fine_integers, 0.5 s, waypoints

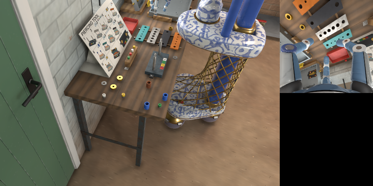R 372 9 950, 0 0 -100, 88 48 0, 66, tips 0 -47 146, 33 19 145, -33 19 145. Base. Camera 110 1395 1745, 16 -64 -75, -96 -29 5
37224,868,95029,-15969,-27041,15,6622,0,-4655,14618,3314,1936,14536,-3318,1933,14537,0,0,0

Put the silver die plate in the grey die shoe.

38338,4852,80158,-22054,-22225,-113,8397,0,-4997,14605,4333,2517,14638,-4337,2514,14638,-8,-6,0
